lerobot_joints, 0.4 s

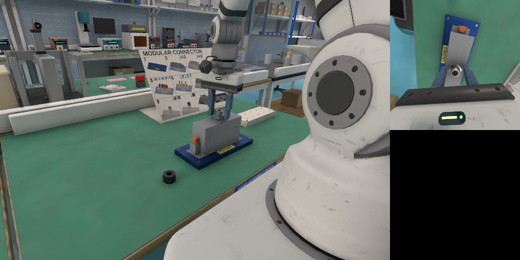R joints 26 24 126 0 29 -133, 430 -185 122, 0 -1 -100, 96 30 0, 41. Torso joints 529. Base. Camera 26 275 346, 67 -61 -42, -66 -75 4
{"j1.pos": 26.5, "j2.pos": 24.0, "j3.pos": 126.4, "j4.pos": -0.5, "j5.pos": 29.2, "j6.pos": -133.3, "grip.pos": 38, "t1.pos": 528.5, "forward.pos": 0.0, "left.pos": 0.0, "turn_left.pos": 0.0}

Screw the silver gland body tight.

{"j1.pos": 26.5, "j2.pos": 24.0, "j3.pos": 126.4, "j4.pos": -0.5, "j5.pos": 29.3, "j6.pos": -133.5, "grip.pos": 1, "t1.pos": 528.5, "forward.pos": -0.1, "left.pos": 0.0, "turn_left.pos": 0.0}
